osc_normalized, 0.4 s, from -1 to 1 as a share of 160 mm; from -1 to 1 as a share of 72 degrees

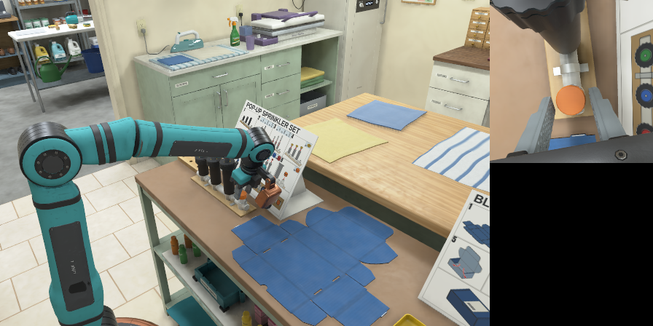R 585 -214 71, 11 34 -93, 95 -30 1, 40. Base. Camera -327 -784 793, 74 45 -49, 50 -87 -4

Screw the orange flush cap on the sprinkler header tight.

[0.006, -0.003, 0.000, 0.005, 0.003, 0.141, 0.27, 0.000, 0.000, 0.000]
